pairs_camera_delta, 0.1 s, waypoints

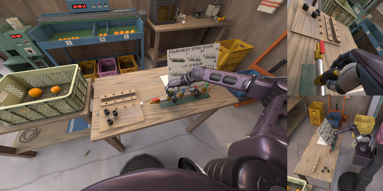R 175 -16 609, 1 62 78, -92 -30 25, 22, tips 13 23 104, 20 58 105, 5 58 105, -8 34 53, -17 33 48. Base. Head -9 52. Camera 574, 0 -61 -79

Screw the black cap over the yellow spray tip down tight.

position x=+0 y=-1 z=+0 rotation rx=+0.4 ry=+7.2 rz=+9.3 grip=-15 thumb thumb_x=+2 thumb_y=+18 thumb_z=-6 index index_x=-1 index_y=-9 index_z=-3 middle middle_x=+0 middle_y=-11 middle_z=-4 ring ring_x=+0 ring_y=+0 ring_z=-1 little little_x=+1 little_y=+0 little_z=-1 | base forward=+0 left=+0 turn_left=+0.0
